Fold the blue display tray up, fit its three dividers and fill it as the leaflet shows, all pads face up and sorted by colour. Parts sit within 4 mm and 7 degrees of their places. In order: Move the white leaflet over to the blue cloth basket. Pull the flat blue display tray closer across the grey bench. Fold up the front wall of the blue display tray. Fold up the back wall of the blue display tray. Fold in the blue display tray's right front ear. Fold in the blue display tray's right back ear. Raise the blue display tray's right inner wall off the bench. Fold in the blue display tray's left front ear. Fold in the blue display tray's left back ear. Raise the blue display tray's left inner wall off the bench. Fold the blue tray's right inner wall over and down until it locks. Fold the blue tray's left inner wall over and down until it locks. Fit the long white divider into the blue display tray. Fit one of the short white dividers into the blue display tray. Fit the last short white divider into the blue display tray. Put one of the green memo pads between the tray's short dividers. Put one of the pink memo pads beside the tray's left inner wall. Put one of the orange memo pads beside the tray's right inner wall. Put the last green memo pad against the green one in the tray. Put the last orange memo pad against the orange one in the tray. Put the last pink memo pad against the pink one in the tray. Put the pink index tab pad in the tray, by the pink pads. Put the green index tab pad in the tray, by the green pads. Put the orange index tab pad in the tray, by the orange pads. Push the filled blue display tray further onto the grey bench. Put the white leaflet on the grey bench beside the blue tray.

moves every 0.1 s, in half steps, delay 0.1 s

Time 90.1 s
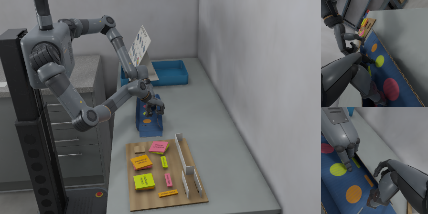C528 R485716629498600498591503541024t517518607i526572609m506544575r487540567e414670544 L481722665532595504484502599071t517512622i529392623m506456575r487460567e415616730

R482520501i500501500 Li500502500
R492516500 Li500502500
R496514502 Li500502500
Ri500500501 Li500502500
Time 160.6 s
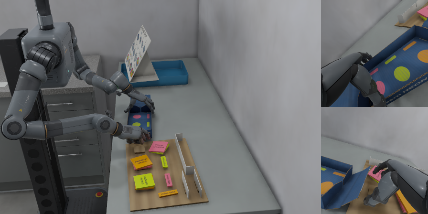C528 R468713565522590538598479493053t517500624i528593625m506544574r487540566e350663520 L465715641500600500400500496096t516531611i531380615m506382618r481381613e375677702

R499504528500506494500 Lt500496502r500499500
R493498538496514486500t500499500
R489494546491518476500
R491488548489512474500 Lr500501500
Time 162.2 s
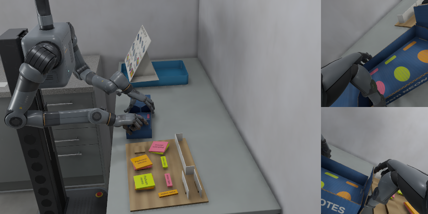C528 R465708586550583524586448501054t517499624i528594625m506544575r487540567e336671554 L465715641500600500400500496096t516532610i531380615m506382618r481380613e375677702

R494502512494454488500t500511500i499488500
R496502514492450492500t500511500i499489500
R498504514488450498500t500510500i499489500
R498508514486452504500t500510500i499488500
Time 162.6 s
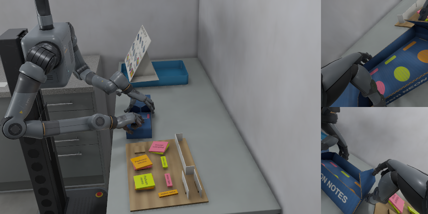C528 R464708589544582535576445535036t517511624i527581625m506544575r487540567e349665523 L465715641500600500400500496096t516532610i531380615m506382618r481380613e375677702

R498508514482456511500t500509500i499494500
R500510512478460515500i499494500
R500510510476464517500t501503500i499492499
R500510508475470517500t502515497i498479495m500500497r500500498
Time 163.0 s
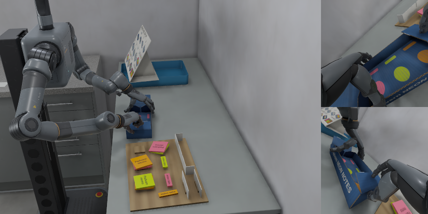C528 R463710592525591533565459564025t515518624i526573625m506544575r487540567e377648501 L465715641500600500400500496096t516532610i531380615m506382618r481380613e375677702

R500512506474478515500t504527493i498470489r500500497
R502512504478484515500t503522494i498479492m500500497
R502510504480486515500t503516496i499490497m500500497r500500497e590436499
R504512504482486513500t502507499i500501502m500500497r500500497e580446508 Lt502496503r500501501
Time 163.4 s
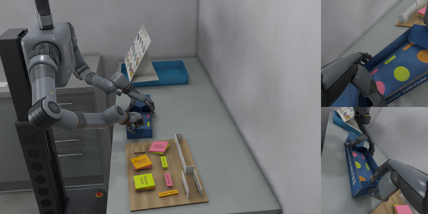C528 R462713592511598519558478578003t515529621i524552619m506544571r487540563e399632497 L465715641500600500400500496096t516531610i531380615m506382618r481380613e375677702

R504514504482488511500t502502501i501505504m500500497e566458512
R504514504484490508500t501498501i501507503m500500497r500500497
R502510504490492504500t501495501i501506502m500500497 Lt501497502i500502501r500502501
Rt500498501i500501501r500501498
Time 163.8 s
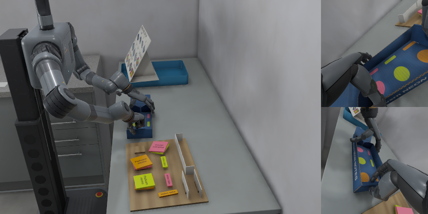C528 R463715592505600509553490584008t516528622i525559623m506544567r487540560e410625500 L465715642500600500400500496096t517532611i531380615m506382618r481381614e375677702

Rt500499501m500500499
Ri500499501m500500502r500501501
Rm500500503r500500503 L500500500500500500500
Rm500500504
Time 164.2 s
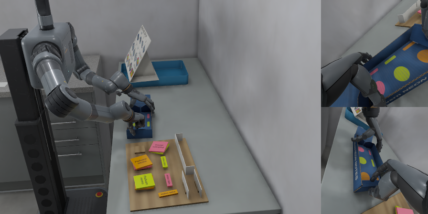C528 R463715592505600509553490584010t516526623i525559624m506544568r487541560e410625500 L465715642500600500400500496096t517531611i531380615m506382618r481382614e375677702

Rr500500503
Rm500500502r500500502 Li500503501m500502501r500502501
L500500500500500500500
Lt500497502
hold
